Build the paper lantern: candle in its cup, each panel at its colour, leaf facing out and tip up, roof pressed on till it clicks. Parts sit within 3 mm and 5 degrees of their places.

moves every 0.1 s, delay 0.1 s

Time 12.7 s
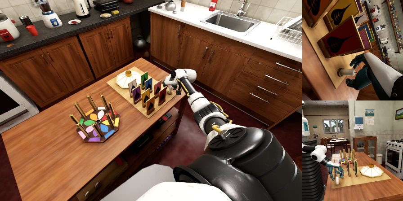C550 R535668424517593533409501542042t515518625i524575626m506576625r490540566l479539560e555607322 E465550

hold
hold
hold
R501497499
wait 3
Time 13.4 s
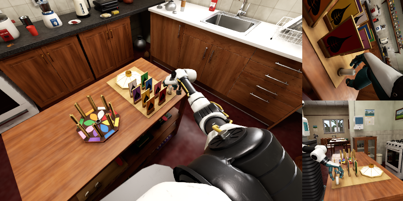C550 R536668424517593534409501542042t515518625i524575626m506576625r490540566l479539560e555607322 E465550

Rt500506500i500494500m500495500
hold
Ri500494500m500495500
Rt500505500i500494500m500495500
Rt500504500i500494500m500495500
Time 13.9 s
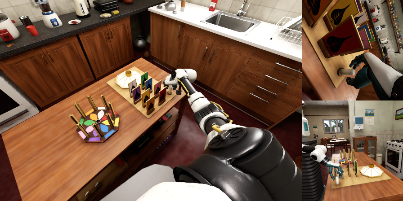C550 R536668425517593534409501542032t515524625i524569626m506571625r490540566l479539560e555607322 E465550

Rt500505500i500494500m500495500
Rt500505500i500494500m500495500
Rt500505500i500494500m500495500
Rt500500499i500498500m500495500
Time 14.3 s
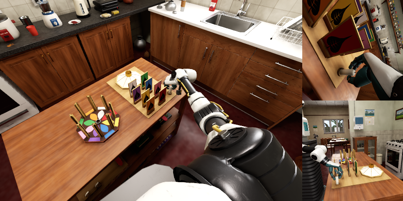C550 R536668424517593534409501542020t515529625i524563626m506565625r490540566l479539560e555607322 E465550

Rm500495500
Rm500495500
Rm500495500
Rt500504500i499496499m500499499
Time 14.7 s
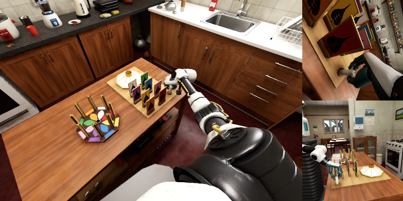C550 R536668424517593534409501542018t515528624i524561626m506559626r490540566l479539560e555607322 E465550

Rt501511498i499493498m500497498r500501498l500500498
Rt501517495i498491497m500495496r500500497l501500497
Rt501515496m500494497
R499492499t501511497i499493498m500496498r500500497l501501497
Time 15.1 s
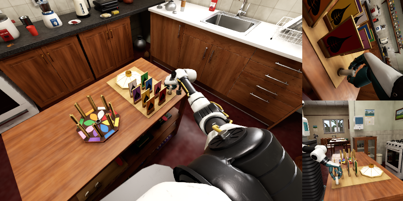C550 R536668424517593534409501542015t515529624i524560626m506558625r490540564l479539558e555607322 E465550

R499481498r500500497
R500468498r500500497l500500498
R500457498r500500497l500500498
R500448499
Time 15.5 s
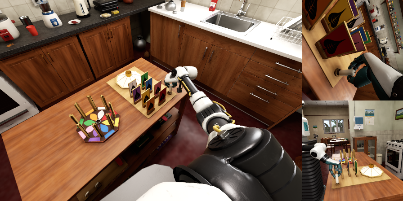C550 R535661424517593534409501542015t515530624i525560626m506558625r490540561l479540555e558607321 E465550

R500445499r500501497l500501498
R497446498t501512497i498492497m500495498l500501498
R493450498
R484460497500499501500t502513497r499501499l500501499
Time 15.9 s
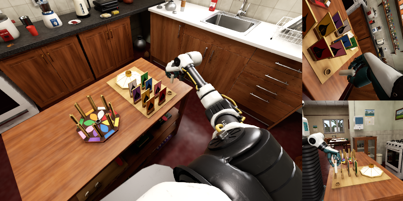C550 R535639424517593534409501543015t515530624i525560626m506558625r490541558l479541552e566601322 E465550

R471474495499497501500l500501499
R458487493499496501500
R449495493499496501500r500501499
R446499492499497501500
